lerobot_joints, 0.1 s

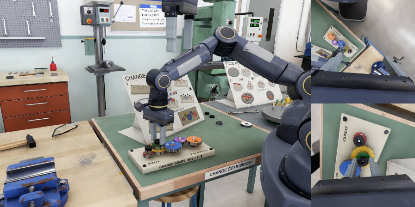R joints -9 65 30 73 -50 67 162, 530 31 70, -1 0 -100, 95 -31 -1, 31. L joints -21 9 1 78 -19 100 20, 402 194 417, 0 0 -100, 0 100 0, 110. Torso joints 577. Base. Camera 206 765 449, 40 -87 -29, -91 -42 1
{"right_j1.pos": -9.4, "right_j2.pos": 65.1, "right_j3.pos": 29.8, "right_j4.pos": 72.6, "right_j5.pos": -49.9, "right_j6.pos": 67.1, "right_j7.pos": 162.4, "right_grip.pos": 29, "left_j1.pos": -20.7, "left_j2.pos": 9.2, "left_j3.pos": 1.5, "left_j4.pos": 77.8, "left_j5.pos": -19.1, "left_j6.pos": 100.3, "left_j7.pos": 20.0, "left_grip.pos": 100, "t1.pos": 576.9, "forward.pos": 0.0, "left.pos": 0.0, "turn_left.pos": 0.0}

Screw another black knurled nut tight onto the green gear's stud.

{"right_j1.pos": -8.5, "right_j2.pos": 65.5, "right_j3.pos": 31.4, "right_j4.pos": 72.9, "right_j5.pos": -51.7, "right_j6.pos": 67.5, "right_j7.pos": 153.0, "right_grip.pos": 36, "left_j1.pos": -20.7, "left_j2.pos": 9.2, "left_j3.pos": 1.5, "left_j4.pos": 77.9, "left_j5.pos": -19.1, "left_j6.pos": 100.2, "left_j7.pos": 20.0, "left_grip.pos": 100, "t1.pos": 577.4, "forward.pos": 0.1, "left.pos": 0.0, "turn_left.pos": 0.0}
